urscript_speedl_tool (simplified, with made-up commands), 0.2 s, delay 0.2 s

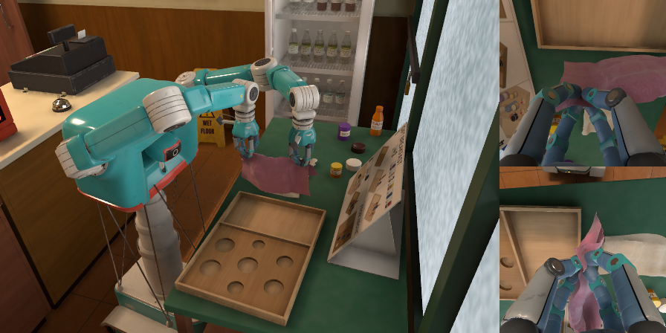R -29 658 1069, 1 100 -1, 91 0 41, 0, tips 0 -5 124, 11 0 124, 0 8 122, -10 0 123. L 140 657 1012, 0 100 1, -91 0 -42, 0, tips 0 8 123, 11 0 124, 0 -6 124, -10 0 124. Base. Camera 841, -2 55 83, 100 3 0

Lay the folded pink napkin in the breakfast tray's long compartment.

right: speedl(in_tool([-0.127, -0.006, -0.003, 0.00, 0.00, 0.04]), a=5)
right: rq_move(255)
right: set_thumb([0.000, 0.000, 0.000])
right: set_index([0.000, 0.000, 0.000])
right: set_middle([0.000, 0.000, 0.000])
right: set_ring([0.000, 0.000, 0.000])
left: speedl(in_tool([0.127, 0.009, 0.001, -0.01, 0.00, 0.04]), a=5)
left: rq_move(255)
left: set_thumb([0.000, 0.000, 0.000])
left: set_index([0.000, 0.000, 0.000])
left: set_middle([0.000, 0.000, 0.000])
left: set_ring([0.000, 0.000, 0.000])
set_base([0.000, 0.000, 0.00])
